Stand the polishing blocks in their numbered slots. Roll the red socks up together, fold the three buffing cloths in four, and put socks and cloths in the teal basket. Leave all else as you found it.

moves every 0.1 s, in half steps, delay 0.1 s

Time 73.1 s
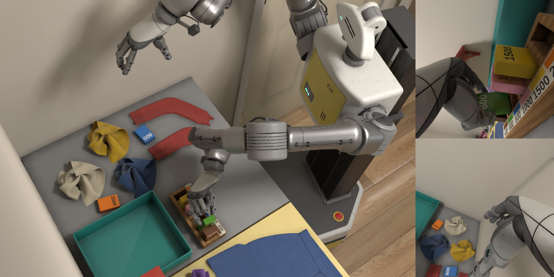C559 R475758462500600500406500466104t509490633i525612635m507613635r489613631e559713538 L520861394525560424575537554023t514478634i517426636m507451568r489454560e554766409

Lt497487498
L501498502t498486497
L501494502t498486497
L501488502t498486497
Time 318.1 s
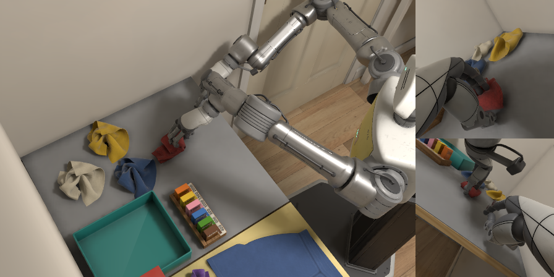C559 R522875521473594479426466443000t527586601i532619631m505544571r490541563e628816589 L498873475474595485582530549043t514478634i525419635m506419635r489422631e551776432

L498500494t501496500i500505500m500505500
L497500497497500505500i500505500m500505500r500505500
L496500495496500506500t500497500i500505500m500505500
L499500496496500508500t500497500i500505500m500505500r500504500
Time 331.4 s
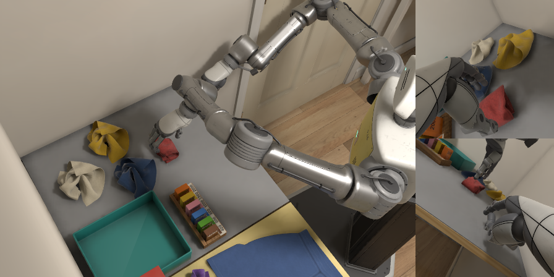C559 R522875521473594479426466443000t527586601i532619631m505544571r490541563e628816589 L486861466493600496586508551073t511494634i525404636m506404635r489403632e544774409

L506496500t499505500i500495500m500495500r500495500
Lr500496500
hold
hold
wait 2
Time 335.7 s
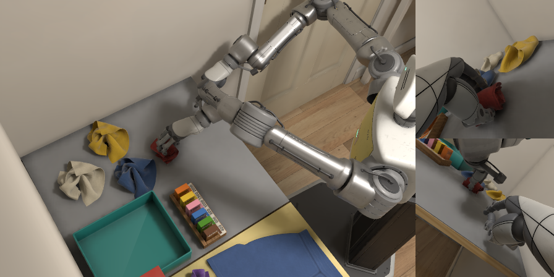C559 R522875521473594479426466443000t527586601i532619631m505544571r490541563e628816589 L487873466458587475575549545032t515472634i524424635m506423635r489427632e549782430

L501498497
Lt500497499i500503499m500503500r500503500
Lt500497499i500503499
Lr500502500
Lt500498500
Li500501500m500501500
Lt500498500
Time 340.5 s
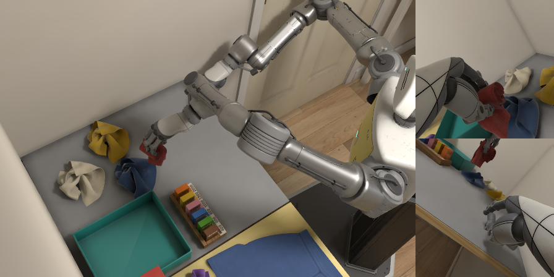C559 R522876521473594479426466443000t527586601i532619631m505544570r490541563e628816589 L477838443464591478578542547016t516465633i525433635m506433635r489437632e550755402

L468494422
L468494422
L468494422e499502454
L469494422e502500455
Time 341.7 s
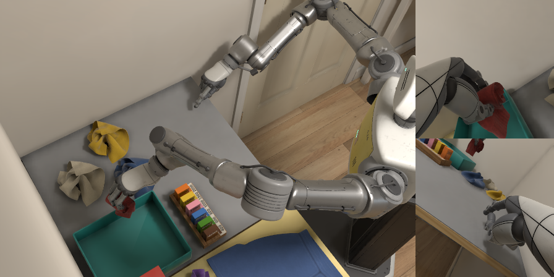C559 R522875520473594479426466442000t527586601i532619631m505544571r490541563e628816589 L456835397466592479578540549016t516465633i525433635m506433635r489437632e551758367

L469496426
L469502426
L471522434
L473546450
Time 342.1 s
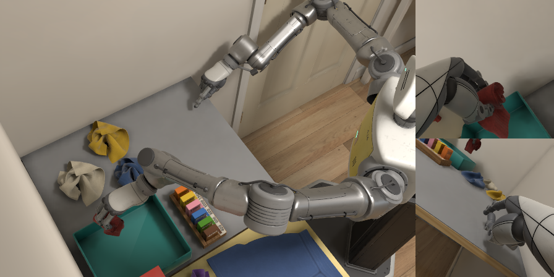C559 R522875520473594479426466443000t527586601i532619631m505544570r490541563e628816589 L449835381467592479578539550016t516465633i525433635m506433635r489437632e552761359

L479566469
L484572484
L490560491
L494540496
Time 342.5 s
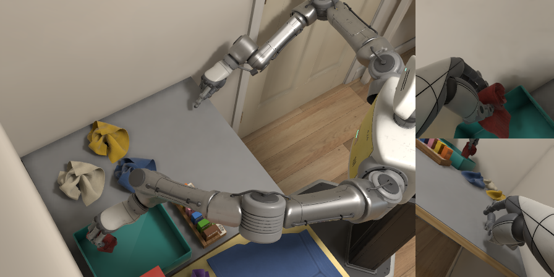C559 R522876520473594479426466443000t527586601i532619631m505544570r490541563e628816589 L444847374467592479578539550016t516465633i525433635m506433635r489437632e548769359

L499518496
hold
hold
L503498501
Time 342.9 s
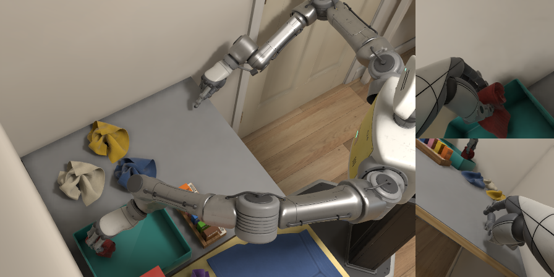C559 R522875520473594479426466442000t527586601i532619631m505544570r490541563e628816589 L443853373467592479577539550016t516465633i525433635m506433635r489437632e547773360

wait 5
L504496501
hold
hold
L503498501
hold
hold
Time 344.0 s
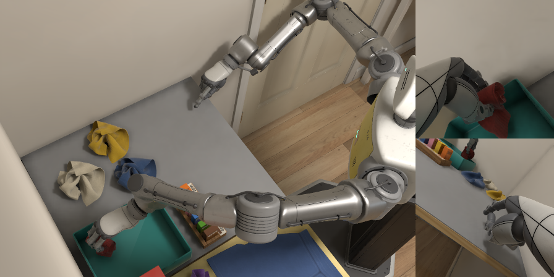C559 R522875520473594479426466442000t527586601i532619631m505544570r490541563e628816589 L443852373467592479577540550016t516465633i525433635m506433635r489437632e547772360

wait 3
L502504499
L504512501
L505522503499500503500
L506526504
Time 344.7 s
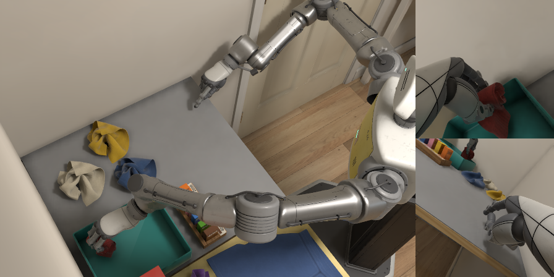C559 R522875520473594479426466442000t527586601i532619631m505544570r490541563e628816589 L443854373467592479577539550016t516465633i525433635m506433635r489437632e546773360

L508528506497500503500
L510526505497498503500e490514520
L513526508499498504500e490514520
L516524509499500504500
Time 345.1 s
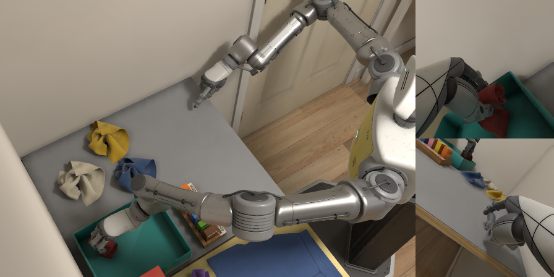C559 R522875520473594479426466443000t527586601i532619631m505544570r490541563e628816589 L444859374465591477577542549016t516465633i525433635m506433635r489437632e545775362

L516524509
L516522509497500503500
L517522513
L519522513
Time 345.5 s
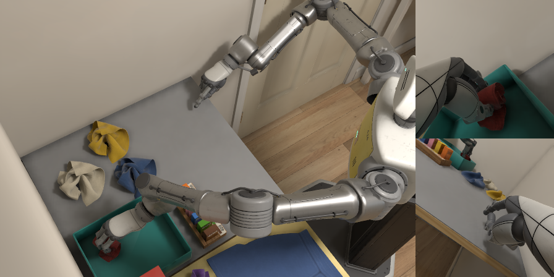C559 R522875520473594479426466442000t527586601i532619631m505544570r490541563e628816589 L447865376463590476575544549016t516465633i525433635m506433635r489437632e544777364

L520520514
L519520513
L514514510
L511510507
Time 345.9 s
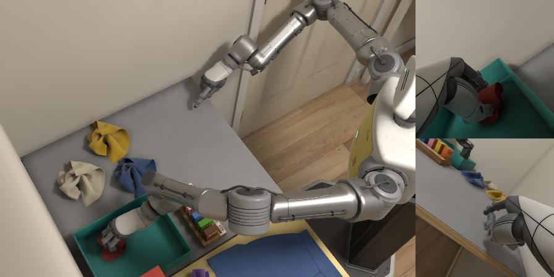C559 R522875520473594479426466443000t527586601i532619631m505544570r490541563e628816589 L450870379462589476575545549016t516465633i525433635m506433635r489437632e543779366

L508504504
hold
hold
hold
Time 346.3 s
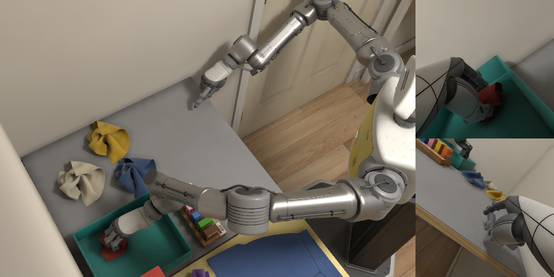C559 R522875520473594479426466443000t527586601i532619631m505544570r490541563e628816589 L451871380462589476575545549016t516465633i525433635m506433635r489437632e543779367

hold
L502496499t500497500
L502494499t499500500i499500500m500499500r500497500
L499492498t499505500i500496500m500496500r500492500
L497494497t499503500i500498500m500498500
L496496495502500499500t499506500i500495500m500495500r500492500
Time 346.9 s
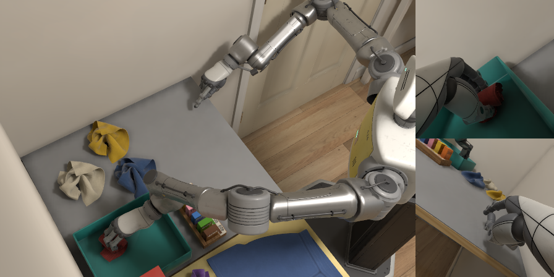C559 R522875520473594479426466443000t527586601i532619631m505544570r490541563e628816589 L451870380462589476575545549022t516468634i525430635m506430635r489432632e543779366

L499496496501500497500i500497500m500498500r500497500
L499496496t499506500i500495500m500495500r500495500
L497496497t500501500i500498500m500498500r500498500
L496496495502500499500t499503500i500496500m500495500r500495500
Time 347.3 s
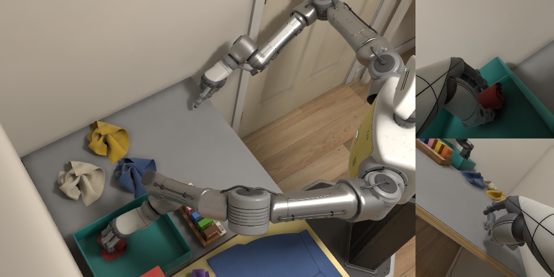C559 R522875520473594479426466443000t527586601i532619631m505544570r490541563e628816589 L450870380463590476576544549032t515474634i525426635m506426635r489425632e543779366

Lt500501500i500498500m500498500r500498499
L498494494501500497500t499505500i500495500m500495500r500495499
L497494497t500502500i500498500m500498500r500498500
L497494497t499504500i500496500m500496500r500495500
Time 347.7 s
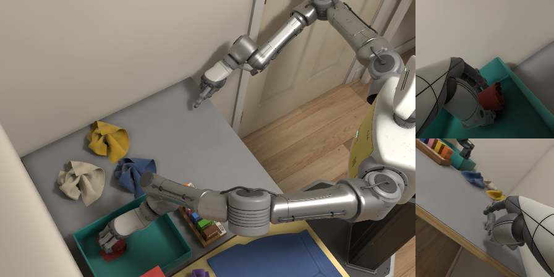C559 R522875520473594479426466443000t527586601i532619631m505544570r490541563e628816589 L449870379465591477576542549040t514477634i525421635m506421635r489421631e543779365

L499496498t500502500i500499500m500498500r500498500
L501494497502500499500t499505500i500495500m500495500r500496500
L502490499t500502500i500499500m500499500r500499500
L504488501501500497500t499504500i500496500m500496500r500496500
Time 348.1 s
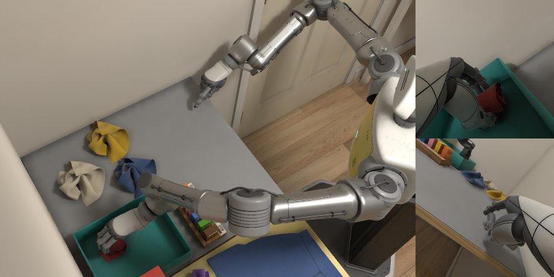C559 R522875520473594479426466443000t527586601i532619631m505544570r490541563e628816589 L449869379465591477576542549046t514480634i525419635m506418635r489418631e543779365

L505490503t500501500i500499500m500499500r500498500
L505490503501500497500t499504500i500495500m500495500r500495500
L505490503t500501500i500498500m500499500r500499500
L504488501t499504500i500496500m500496500r500496500
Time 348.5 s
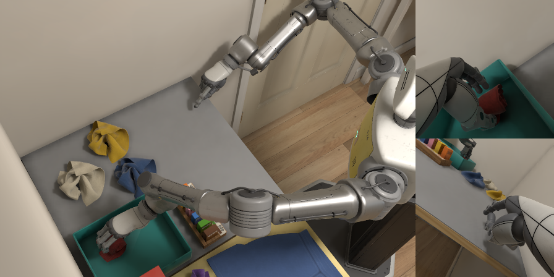C559 R522875520473594479426466443000t527586601i532619631m505544570r490541563e628816589 L449867379467592478577540550054t513484634i525414635m506414635r489413631e544777364

L504488501502500499500t499505500i500496500m500496500r500496500
L504486501503500497500
L504484499t500501500i500499500m500499500r500499500
L502482499503500495500t500501500i500499500m500499500r500499500
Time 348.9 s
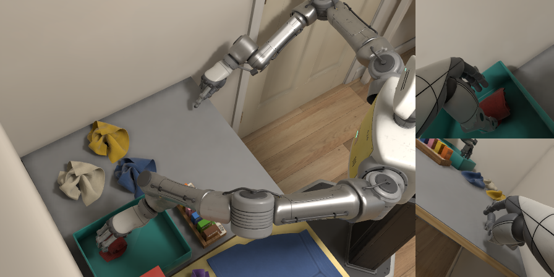C559 R522875520473594479426466443000t527586601i532619631m505544570r490541563e628816589 L450865380468592479577538550062t512488634i525410635m506410635r489409631e544776363

L502484499503500495500
L502484499503500495500
L502484499503500497500
L502482499503500497500
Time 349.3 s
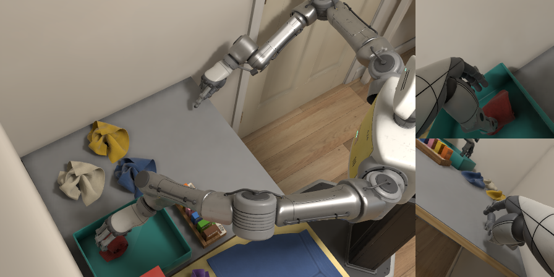C559 R522875520473594479426466443000t527586601i532619631m505544570r490541563e628816589 L450862380471594481579535551064t512489634i525409635m506409635r489409631e545774362

L501482497503500497500t500499500i500501500r500501500
L501484497503500495500m500501500
L502484499503500495500
L502484499503502497500
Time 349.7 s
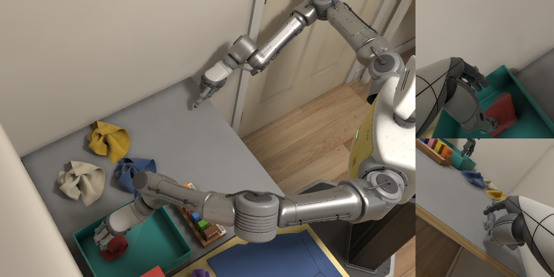C559 R522875520473594479426466443000t527586601i532619631m505544570r490541563e628816589 L450859379474595483580531552063t512489634i525410635m506410635r489409631e546773360

L502482499503500497500
L502484499503500495500
L502480499503500495500
L504466499
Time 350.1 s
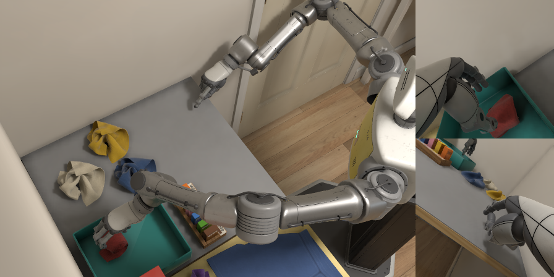C559 R522875520473594479426466443000t527586601i532619631m505544570r490541563e628816589 L450856380477596485581528552062t512488634i525410635m506410635r489409631e547772359

L508448499
L514438504
L516440505
L512460504
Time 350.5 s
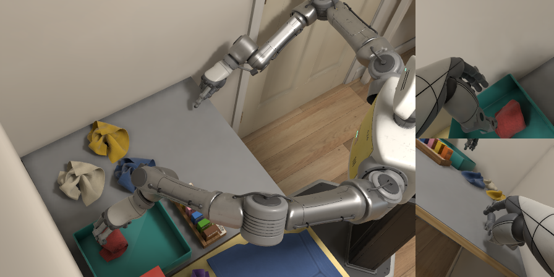C559 R522875520473594479426466442000t527586601i532619631m505544570r490541563e628816589 L451846380477596485581527552062t512488634i525410635m506410635r489409631e550767357

hold
hold
hold
hold
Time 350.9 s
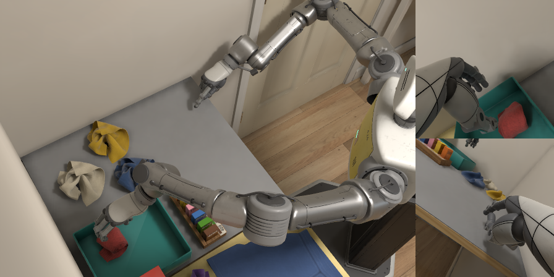C559 R522876520473594479426466443000t527586601i532619631m505544570r490541563e628816589 L452843380477596485581527552062t512488634i525410635m506410635r489409631e551765356

hold
R494484489500502500500 L508496512502504499500t501497500i500504500m500503500r500504500
R486468477502504499500 L513494527503508497500t500498500i500502500m500501500e499494509
R475450462501506497500 L519490544504514492500t500494500i500503500m500501500
R470442455501508497500 L525488555505518490500t500498500m500502500
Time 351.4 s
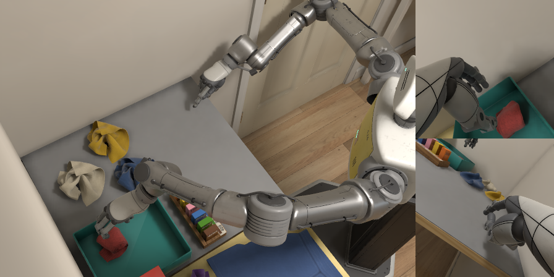C559 R521874519473594479425466443000t527586601i532619631m505544570r490541563e626816589 L453843382478597486582526551059t512487634i525412635m506411635r489412631e552764356

R465436453501508497500 L526488559505518490500t500498500i500502500m500501500
R464436451502508499500 L527490561505518490500t500495499i500504500m500503500
R461440448504510499500 L527492561505518490500t500500499i500500501m500500501
R458448444503510497500 L526496559505518490500t500501500i500499500m500501500
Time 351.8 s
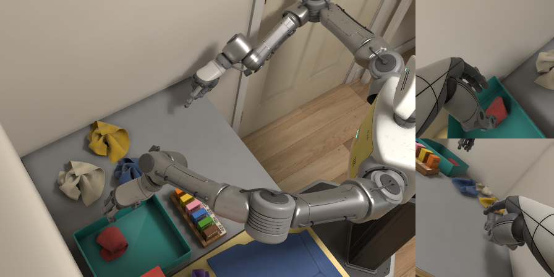C559 R513861509474595482421468447000t527586601i532619631m505544570r490541563e617814584 L458841395483598492590518540053t513483634i525415635m506413635r489413631e552762357

R452460440503508497500 L525500555505516490500
R449472437503508497500 L523502549506514492500
R446480434503508497500 L522506547504514492500
R446482434503508495500e426490432 L524508545504514492500
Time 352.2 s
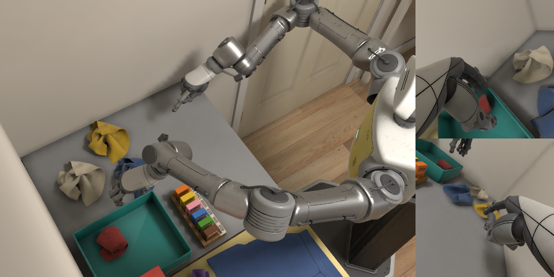C559 R504853497476596486417472452000t527586601i532619631m505544570r490541563e604813575 L463841407489599497595511530054t513484634i525414635m506414635r489413631e552762358

R446484434503508495500e432488430 L524508545501512491500
R447484436503508497500e435488427 L524506545501512491500
R447486436503506497500 L522506545502512493500
R447486438503506497500 L522508545504512492500e491506522
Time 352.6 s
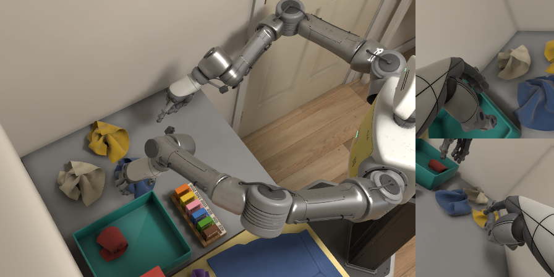C559 R492850484479597489414476456000t527586601i532619631m505544570r490541563e590810561 L468843416495600499598505521054t513484634i525414635m506414635r489413631e550762361

R457486449503506497500 L518506536502510493500
R473490465 L513502525501508496500
R488494483 L509498514
hold
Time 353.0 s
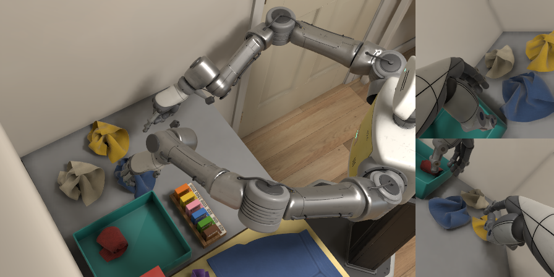C559 R483847473482598491411480459000t527586601i532619631m505544570r490541563e581807548 L471845423499600500599501514054t513484634i525414635m506414635r489413631e550762364

hold
hold
hold
hold
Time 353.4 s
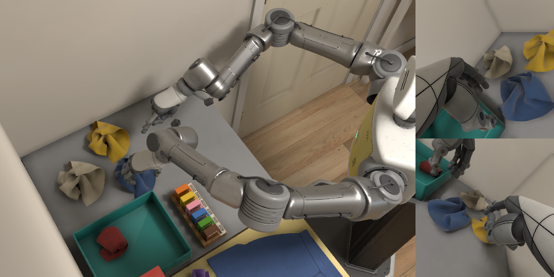C559 R482847473481598491411479459000t527586601i532619631m505544570r490541563e580807547 L471845424500600500599500513054t513484634i525414635m506414635r489413631e549763364

R503498503
R502498506
hold
hold
hold
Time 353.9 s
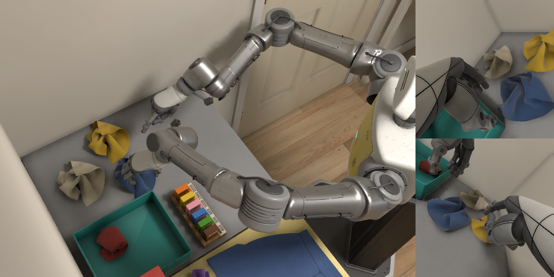C559 R482847473481598491411479459000t527586601i532619631m505544570r490541563e581807548 L471845424500600500599500513054t513484634i525414635m506414635r489413631e549763364

Rt499498503i499500500
Rt496486516i498498502m500498511r500498505
Rt491461531i496495503m500510542r499498528
Rt484422530i495494503m501545561r498521558
Rt487430517i496495502m501568549r498559560
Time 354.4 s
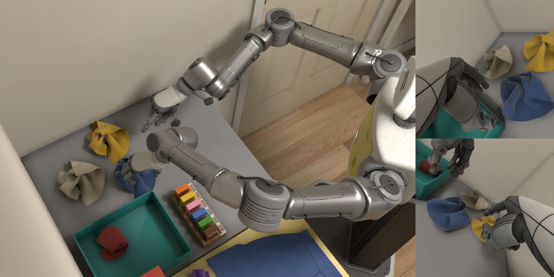C559 R482847473481598491411479459004t521560627i528616633m505544600r489537583e581807548 L471845424500600500599500513054t513484634i525414635m506414635r489413631e549763364

Rt491447500m501550521r500565536
Rt496474495
Rm500511500r501517499
Rr500512498
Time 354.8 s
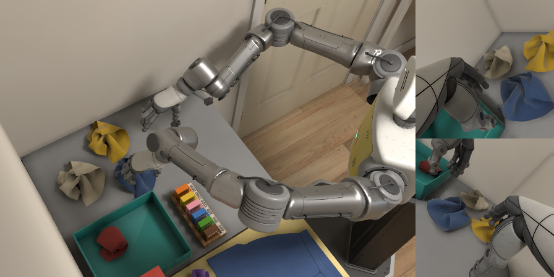C559 R482847473481598491411479459099t509493634i525612635m506604636r489603633e581807548 L471845424500600500599500513054t513484634i525414635m506414635r489413631e549763364

Rr500509499
Rt500499500
Lt500501500i500499500m500501500
Lt499506501i498495501m499511497r500507498
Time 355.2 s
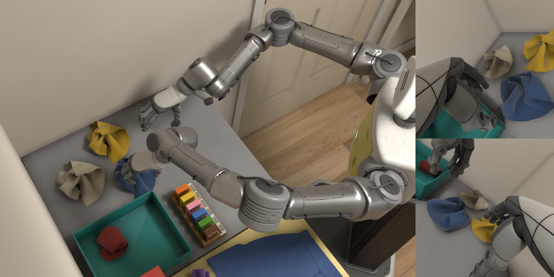C559 R482847473481598491411479459104t509490633i525612635m506612636r489613631e581807548 L471845424500600500599500513054t513484634i525414635m506414635r489413631e549763364

Lt498511502i495485502m499531477r499528486
Lt497519500i495477500m500536456r500540465
Lt497519498i494484498m501522458r501533450
Li496492498m501508474r501512460
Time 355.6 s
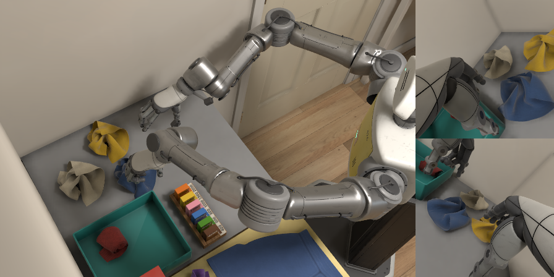C559 R482847473481598491411479459104t509490633i525612635m506612636r489613631e581807548 L471845424500600500599500513058t511496636i521397637m505446610r488443614e549763364

Lt499507498i497496498m501501488r501502478
Lm500501494r500500492
Lm500500496
R506498504500502500500 L504500505501504502500t501494501i500501500
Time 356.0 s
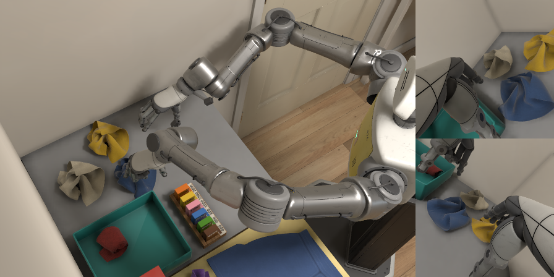C559 R482847473481598491411479459104t509490633i525612635m506612636r489613631e581807548 L471845424500600500599500513071t509510633i516392635m506453581r489457572e549763364

R509498514500504500500 L504502511501510504500t501490501i500504500
R513498525501506497500 L504504520501518508500t502488501i500506500
R516498535501508497500 L503504527499524511500t502489500i500504498
R518498540501508496500 L503508533500528513500t502490500i500501498
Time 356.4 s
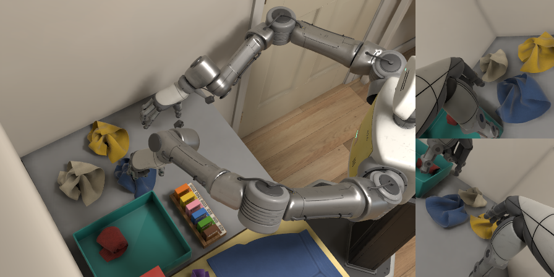C559 R483847477482598492410480461104t509490633i525612635m506612636r489613631e582808550 L471846427496600501600504504055t511498634i516402638m506453580r489457572e549763363

R521500544501508496500 L503512533501530515500t501496500i500501498
R520500542501508497500 L503516533501530515500t501495500i500503499
R521500537501508497500 L502518531503530514500t501494500i500507500
R520500535501508497500e513492521 L503522533505528515500t502491500i500510500
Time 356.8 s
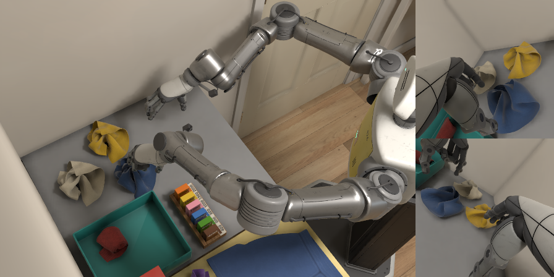C559 R487848485483598494407482467104t509490633i525612635m506612636r489613631e585807555 L471848433487599502598513484045t512490634i516405636m506453580r489457572e549765363

R520500533501506497500 L502524531508528516500t502490500i500511500
R519500532501506497500 L503526533508528516500t502491500i500511500
R519500532501506497500 L503528533508528516500t500501500i500501500
R521500531501506497500 L503532533508528516500t500497499i500505499m500500498r500499498
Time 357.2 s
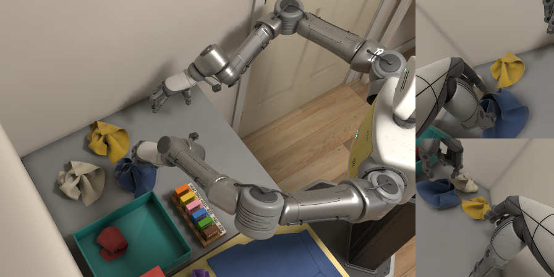C559 R491848492485599495406484471104t509490633i525612635m506612636r489613631e589806561 L470854440477597510590525465028t514479634i516418636m506453580r489457572e547769362

R522502533501506497500 L502532531508528516500t500502500i500503500m500500501r500499499
R520502529 L501528529507526515500t501498500i500505500m500500501
R515500520499504498500 L501520523506520511500t500501500i500501500
R511498513 L503512514503512508500t500495500i500505499m500500498r500500499
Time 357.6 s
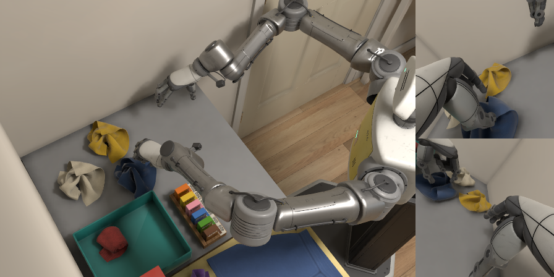C559 R494849497486599496405485474104t509490633i525612635m506612636r489613631e593806565 L470859446471594519580535452027t514480634i517420635m506453580r489456571e545777361

Lt500500501i500501500m500499500r500500501
Li500499500
Lt500497500i500504500m500499500r501500500
L502498499t500498500i499500500m500500501r500501500
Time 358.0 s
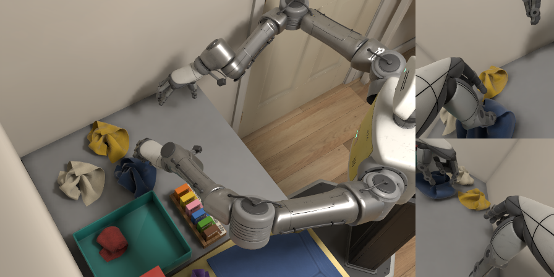C559 R495849499486599496404486475104t509490633i525612635m506612636r489613631e594806566 L470861448469593521577538448026t514479634i517421635m507453580r489456571e545780360

hold
Li500498500
Li500499500
hold
L502502499501500502500
L502506499
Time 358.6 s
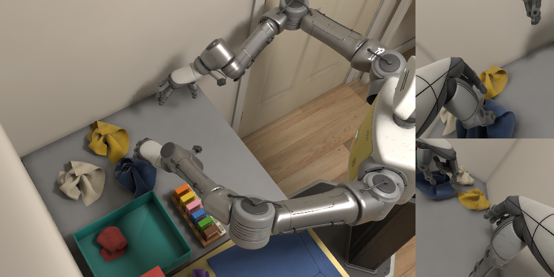C559 R495849499486599496404486475104t509490633i525612635m506612636r489613631e594806566 L470861448469593521577538448024t514477634i516422635m507453580r489457571e545780360

L502512499503500501500
L501512502
L502512499501500502500
L502512499
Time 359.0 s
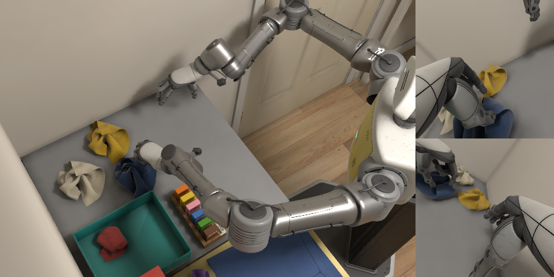C559 R495849499486599496404486475104t509490633i525612635m506612636r489613631e594806566 L470864448468592522576539448024t514477634i516422635m507453580r489457571e544783359

L503512501501500502500
L503512501
L502512499501500502500
L500512500501500504500
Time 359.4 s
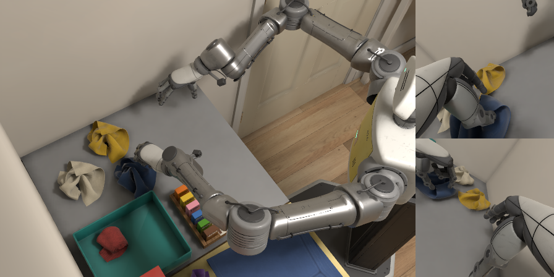C559 R495849499486599496404486475104t509490633i525612635m506612636r489613631e594806566 L470866448467592523576540448024t514477634i516422635m507453580r489457571e544787358

L503514501
L503512501503500501500
L503512501
L502512499501500502500
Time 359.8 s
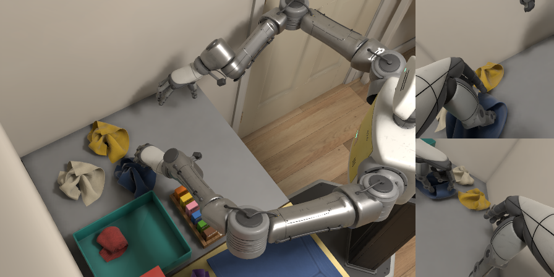C559 R495849499486599496404486475104t509490633i525612635m506612636r489613631e594806566 L469869449466591524575541449024t514477634i516422635m507453580r489457571e543791357

L500510500501500504500t501498500i500502500
Lt500494499i500504500m500500499r500499499
L500502500503500503500t501498500i500501500m500500499r500499500
L501498502504500505500t501498500i500503500m500500501
